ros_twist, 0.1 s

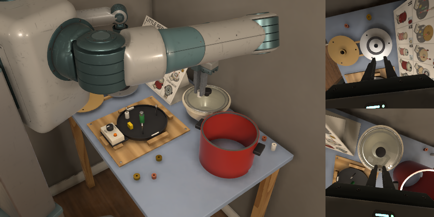R 632 -166 170, 0 0 -100, -15 -99 0, 18. L 630 244 147, 0 0 -100, 93 -37 -1, 29. Base. Camera -306 -674 961, 62 46 -64, 58 -81 -2

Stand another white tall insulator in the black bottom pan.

right_twist: {linear: {x: -0.111, y: 0.211, z: -0.020}, angular: {x: 0.03, y: -0.01, z: 0.25}}
right_gripper: {position: 0.000}
left_twist: {linear: {x: 0.001, y: 0.004, z: -0.002}, angular: {x: 0.00, y: 0.00, z: 0.00}}
left_gripper: {position: 0.029}
cmd_vel: {linear: {x: 0.000, y: 0.000}, angular: {z: 0.00}}
